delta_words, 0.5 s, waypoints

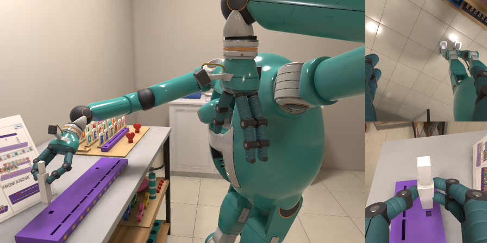R -381 350 651, -17 55 -82, -98 1 21, 15, tips 0 -16 145, 12 16 147, -12 16 147. L 98 163 458, 0 100 0, -31 0 95, 126, tips 0 75 145, 12 -74 147, -12 -74 147. Base. Camera 488, 0 27 96, 100 0 0

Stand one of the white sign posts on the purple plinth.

R right 1 down 22 ccw 3 close 15t500510496i500492497m500492497 L left 1 away 1 tipaway 0 B500500500
